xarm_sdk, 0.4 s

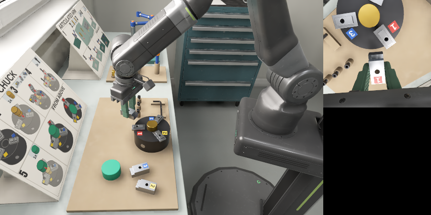R 544 159 106, 0 0 -100, 20 98 0, 26. Base. Camera 275 678 602, 22 -74 -64, -95 -31 4
arm.set_servo_cartesian([544.4, 159.2, 106.0, -179.8, 0.3, 168.7])
arm.set_gripper_position(199)
base.move(0.0, 0.0, 0.0)

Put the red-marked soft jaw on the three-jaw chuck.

arm.set_servo_cartesian([500.1, 187.5, 112.5, -179.9, 0.1, 200.4])
arm.set_gripper_position(125)
base.move(-0.1, 0.1, 0.0)
